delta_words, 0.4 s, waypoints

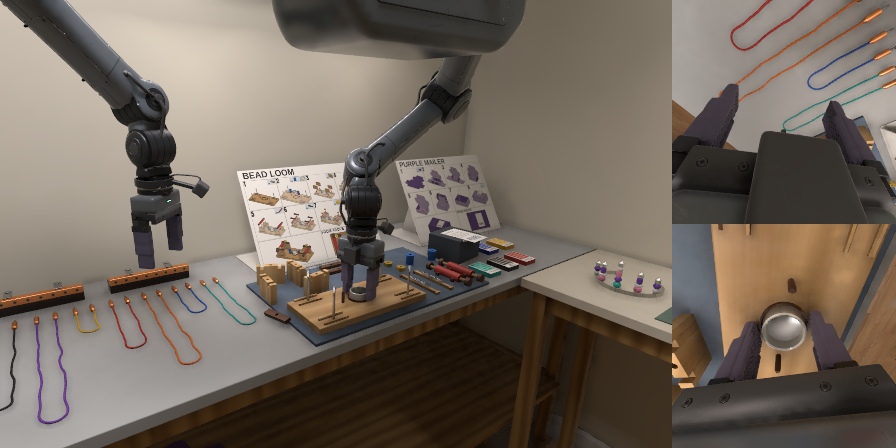R 61 413 885, 0 100 0, 81 0 -58, 53. L -342 298 797, 0 100 0, 16 0 99, 94. Base. Camera 457, 1 28 96, 100 -2 0

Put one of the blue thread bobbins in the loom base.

R right 16 up 51 away 21 cw 1 close 3 B500500500
